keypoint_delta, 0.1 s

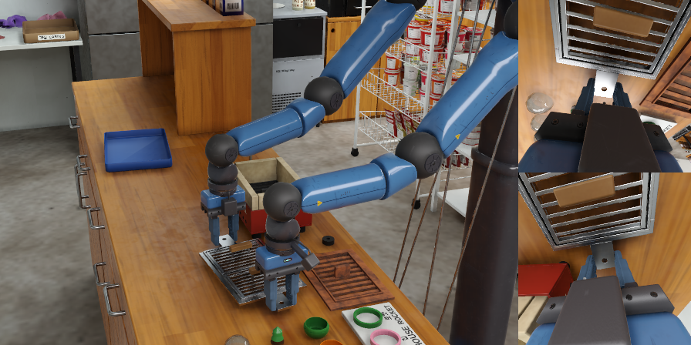R -83 811 1466, 0 100 0, -90 1 -43, 36. L 45 810 1200, 0 100 0, 90 0 43, 36. Base. Camera 839, 0 40 92, 100 0 0

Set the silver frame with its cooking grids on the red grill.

R503451501466501484529501514 L501450501467500484532500516 B500500500
